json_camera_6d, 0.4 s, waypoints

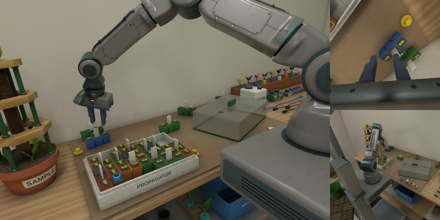R -251 40 783, -10 80 59, -98 -18 9, 32. Camera 1206, -7 -94 -34
{"arm": {"position": [-0.251, 0.040, 0.783], "rotation": [-0.179, 0.567, -0.804, -0.979, -0.182, 0.089], "gripper": 0.032}}

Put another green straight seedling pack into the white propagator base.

{"arm": {"position": [-0.302, 0.019, 0.859], "rotation": [0.305, 0.728, -0.614, -0.930, 0.088, -0.356], "gripper": 0.032}}
